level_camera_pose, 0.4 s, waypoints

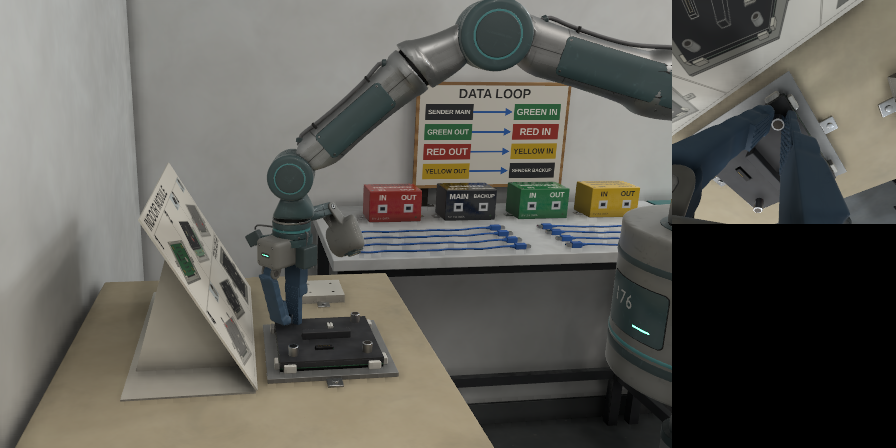R -70 461 1071, -1 100 1, 65 0 76, 15. Base. Camera 498, 0 27 96, 100 -2 0
R483615518499600501565500576015 B500500500

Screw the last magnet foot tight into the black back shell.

R483615516500600500600500495011
